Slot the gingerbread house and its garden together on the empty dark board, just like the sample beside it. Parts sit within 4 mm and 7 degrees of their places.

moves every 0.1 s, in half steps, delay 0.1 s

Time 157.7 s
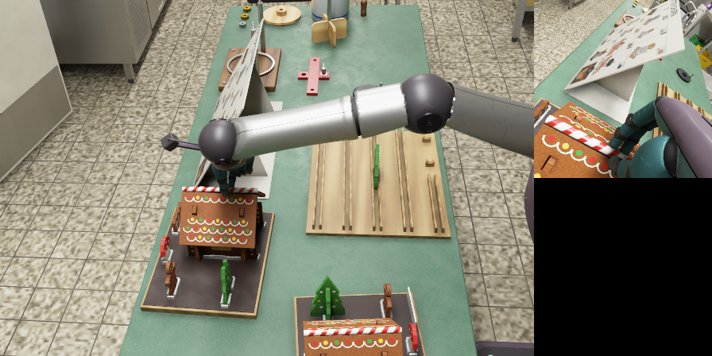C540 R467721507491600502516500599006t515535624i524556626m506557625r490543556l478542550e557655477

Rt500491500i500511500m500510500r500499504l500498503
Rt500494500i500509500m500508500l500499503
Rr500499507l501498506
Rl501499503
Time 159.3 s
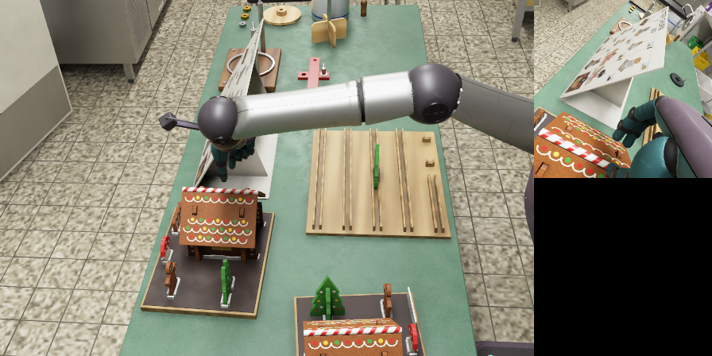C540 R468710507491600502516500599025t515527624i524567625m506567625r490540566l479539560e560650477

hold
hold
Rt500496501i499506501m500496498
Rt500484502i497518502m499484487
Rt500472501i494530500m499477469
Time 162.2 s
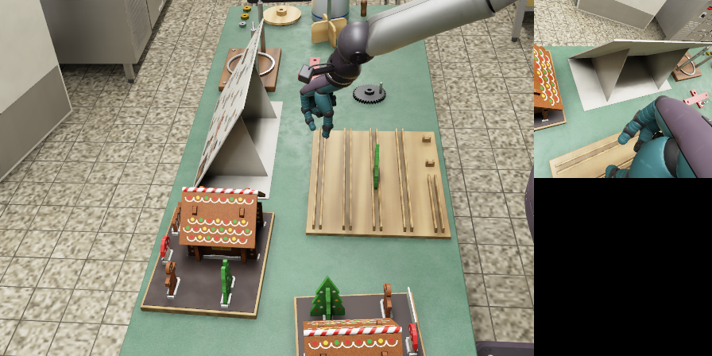C540 R518702528504598483440516578014t515526624i515566625m506544574r490540566l479539559e608605493

R586516554492454505500t500501500i500501500m500500501r500500501l500500501
R580524557493454509500e558496556
R576534559495454510500
R570542563495454514500t500499500
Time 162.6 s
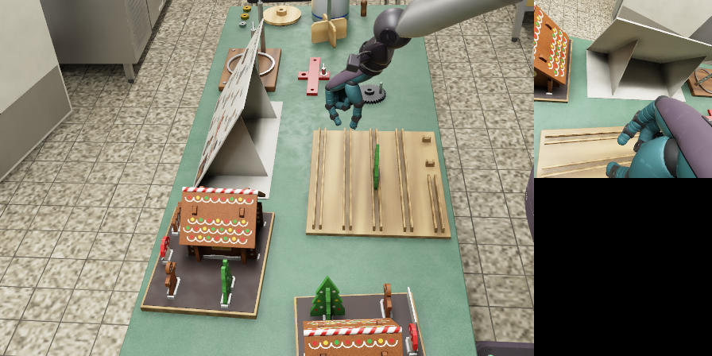C540 R532705537506598480420517558012t515528624i515566625m506544574r490540566l479539560e619603500

R567552566495454516500l500500499
R563558568493456518500
R561560566493456518500
R558564564495458520500
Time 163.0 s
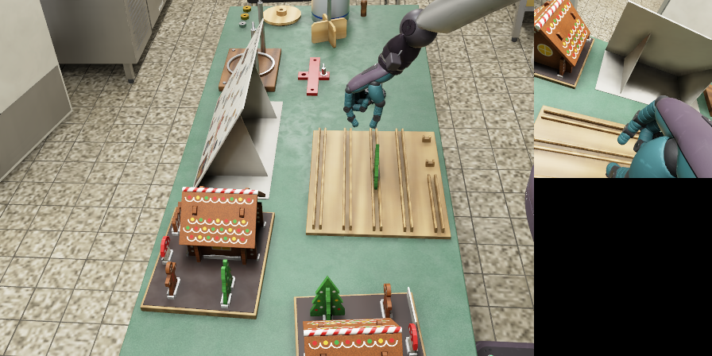C540 R543714548503597477406510533013t515527624i515567625m506544575r490540566l478539559e629607516

R554568556495460520500
R539568537497472514500
R523562516499482508500
R510542501
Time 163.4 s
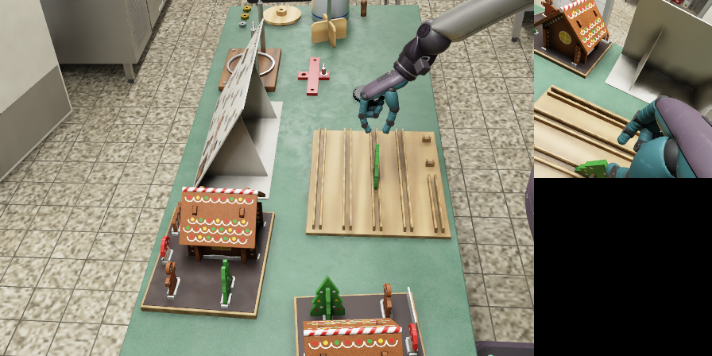C540 R551726557498597475401501512013t515527624i515567625m506544575r490540566l478539559e641619538

hold
hold
R502500498500500500500
hold
Rt500505500i500496500
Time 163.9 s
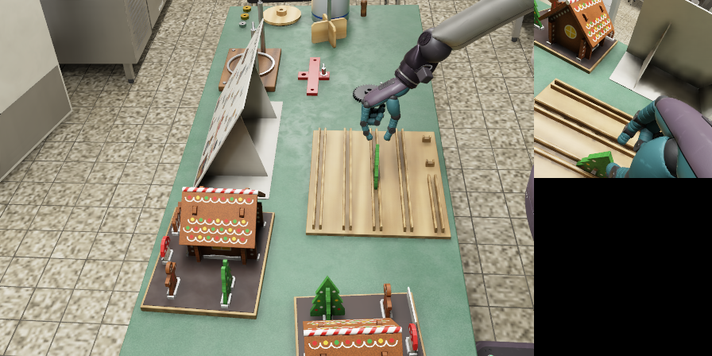C540 R552730557498597475401500510013t515527624i515567625m506544575r490540566l478539559e642624542

R502506496
R501516492i500496500
R501526490t500504500i500496500
R499530490t500504500i500496500
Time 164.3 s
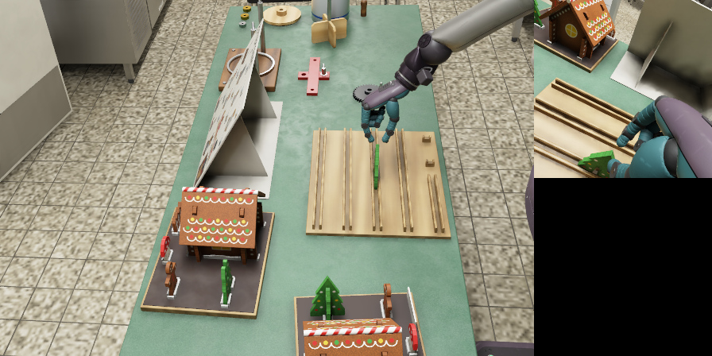C540 R552732556498597475401500510007t515532624i515563625m506544575r490540566l478539559e642624543

R499526490t500504500i500496500
R501520492t500504500i501496500
R502510494t500504500i501496500
Rt500504500i501496500
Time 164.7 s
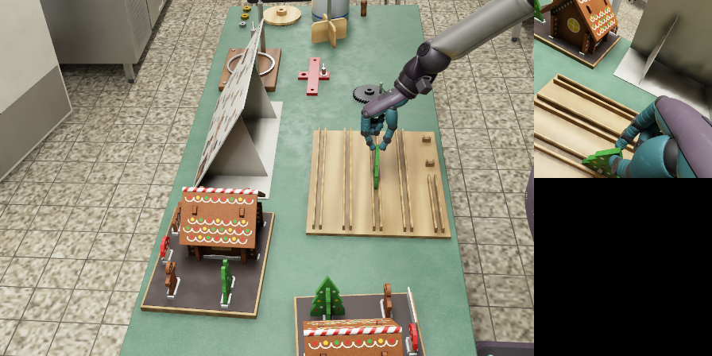C540 R552736555498597475401500510000t515536624i516558625m506544575r490540566l478539559e641627545

Rt500501499i500498499
Rt500505498i500495498m500500497r500500498l501500498
Rr500500497
Rt501506498i501495498m500500497r500500497l501500497
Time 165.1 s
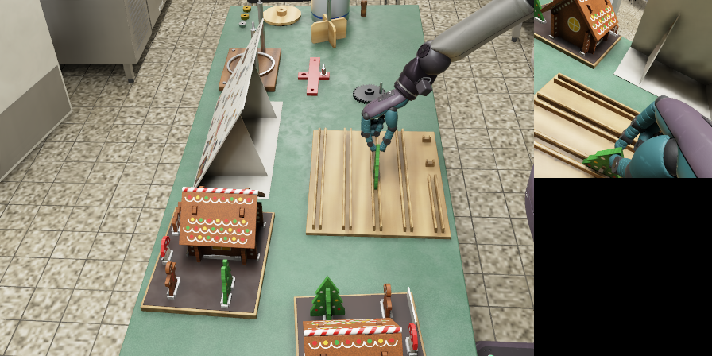C540 R552737555498597475401500510000t515537624i516557625m506544573r490540565l479539558e641627546

Rm500500497r500500497
Ri501495499m500500497r500500497l500500498
Rt500505499m500500497r500500497l500501498
hold
R502492498m500500497r500501498l500501499
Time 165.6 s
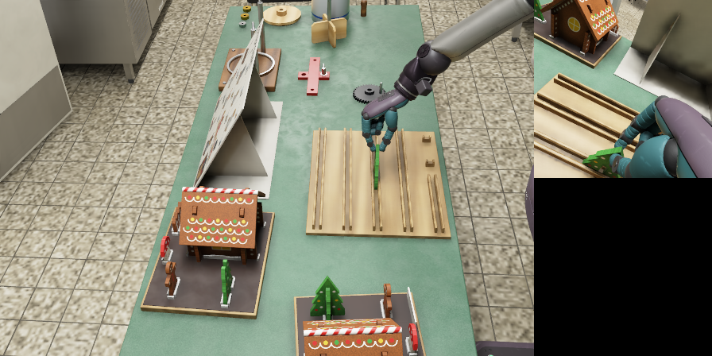C540 R552737555498597475401500510000t515538624i516557625m506544569r490540561l479539555e641627546

R502482498
R502464498
R502452498
R502460498
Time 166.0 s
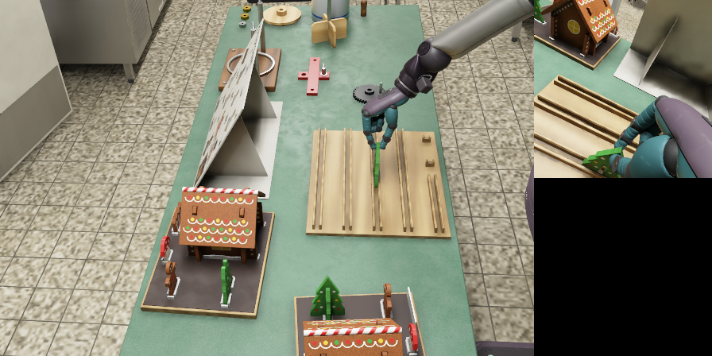C540 R552734555498597475401500510000t515537624i516557626m506544566r490541560l479540554e642626544

hold
hold
R500498500
hold
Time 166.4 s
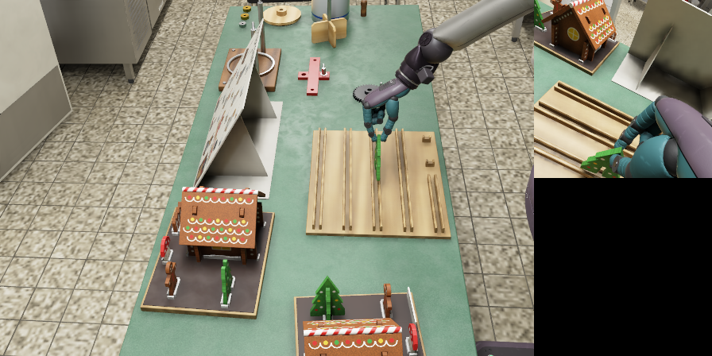C540 R552729555498597475401500510000t515537624i516557626m506544566r490541559l479540554e642623541

R498496498
R489484489500504498500
R474470478500512496500
R447458457502522494500
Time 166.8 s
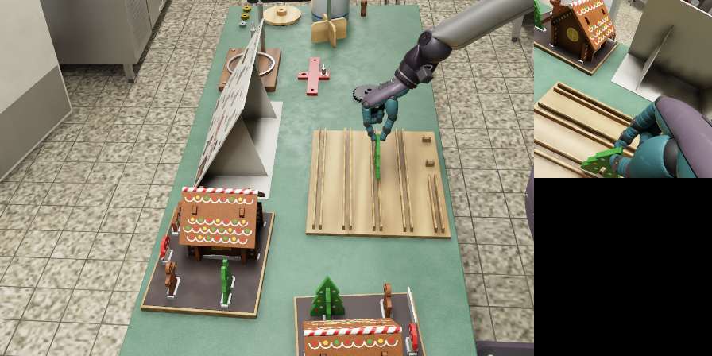C540 R551728554498597474401500511000t515537624i516557626m506544566r490541559l479540554e642622541

R424452439501532490500
R407448426501538488500
R401446423501540488500t502505498r500501499l500500499e400446384
R399444423501542488500e410460388
